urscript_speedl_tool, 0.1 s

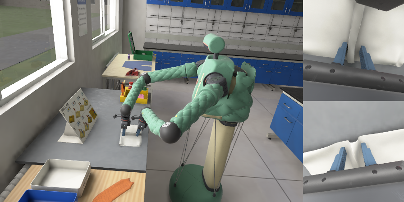R -150 963 1453, -5 100 0, 0 0 100, 38. L -41 961 1455, -28 96 0, 0 0 100, 32. Base. Camera 978, 3 42 91, 100 -8 0

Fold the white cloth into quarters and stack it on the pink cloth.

speedl(in_tool([0.000, 0.000, 0.000, -0.02, -0.02, -0.02]), a=5) # right
rq_move(187) # right
speedl(in_tool([-0.001, -0.004, 0.000, -0.03, 0.02, 0.00]), a=5) # left
rq_move(194) # left
set_base([0.000, 0.000, 0.00])
